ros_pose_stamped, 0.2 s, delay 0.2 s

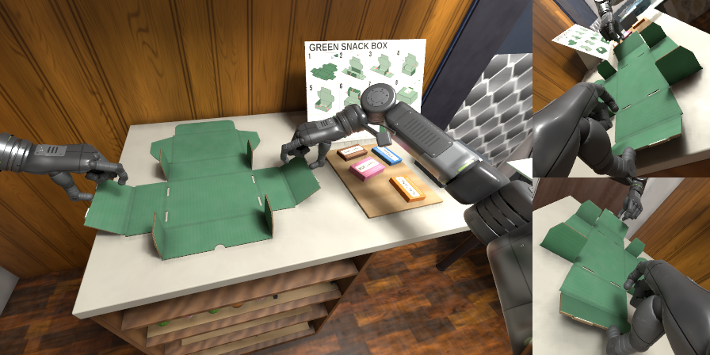R 573 -224 62, 5 30 -95, 14 94 31, 38, tips 14 9 113, 15 82 113, 6 43 74, -10 40 66, -22 39 60. L 573 209 64, 5 -29 -96, -14 95 -29, 38, tips 15 -10 113, 15 -82 113, 6 -44 74, -10 -40 66, -21 -39 60. Base. Head -14 34. Camera 163 -22 445, 69 -20 -69, -24 -97 4
right_pose: {position: {x: 0.5729, y: -0.2242, z: 0.0624}, orientation: {x: 0.073, y: 0.985, z: 0.154, w: 0.015}}
right_gripper: {position: 0.0382}
right_thumb: {thumb_x: 0.0143, thumb_y: 0.0095, thumb_z: 0.1130}
right_index: {index_x: 0.0154, index_y: 0.0819, index_z: 0.1133}
right_middle: {middle_x: 0.0059, middle_y: 0.0435, middle_z: 0.0741}
right_ring: {ring_x: -0.0100, ring_y: 0.0399, ring_z: 0.0663}
right_little: {little_x: -0.0216, little_y: 0.0388, little_z: 0.0598}
left_pose: {position: {x: 0.5726, y: 0.2087, z: 0.0636}, orientation: {x: -0.073, y: 0.986, z: -0.147, w: 0.013}}
left_gripper: {position: 0.0378}
left_thumb: {thumb_x: 0.0146, thumb_y: -0.0100, thumb_z: 0.1127}
left_index: {index_x: 0.0150, index_y: -0.0820, index_z: 0.1131}
left_middle: {middle_x: 0.0059, middle_y: -0.0435, middle_z: 0.0740}
left_ring: {ring_x: -0.0097, ring_y: -0.0402, ring_z: 0.0663}
left_little: {little_x: -0.0213, little_y: -0.0389, little_z: 0.0595}
base: {forward: 0.0000, left: 0.0000, turn_left: 0.000}
head: {pan: -0.249, tilt: 0.601}

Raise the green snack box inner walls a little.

right_pose: {position: {x: 0.5737, y: -0.1939, z: 0.0869}, orientation: {x: 0.072, y: 0.985, z: 0.159, w: 0.012}}
right_gripper: {position: 0.0315}
right_thumb: {thumb_x: 0.0157, thumb_y: 0.0159, thumb_z: 0.1108}
right_middle: {middle_x: 0.0059, middle_y: 0.0435, middle_z: 0.0740}
right_ring: {ring_x: -0.0100, ring_y: 0.0400, ring_z: 0.0663}
right_little: {little_x: -0.0209, little_y: 0.0388, little_z: 0.0605}
left_pose: {position: {x: 0.5734, y: 0.1800, z: 0.0874}, orientation: {x: -0.071, y: 0.986, z: -0.152, w: 0.011}}
left_gripper: {position: 0.0324}
left_thumb: {thumb_x: 0.0156, thumb_y: -0.0160, thumb_z: 0.1107}
left_index: {index_x: 0.0149, index_y: -0.0818, index_z: 0.1132}
left_middle: {middle_x: 0.0060, middle_y: -0.0435, middle_z: 0.0741}
left_ring: {ring_x: -0.0098, ring_y: -0.0402, ring_z: 0.0664}
left_little: {little_x: -0.0210, little_y: -0.0393, little_z: 0.0601}
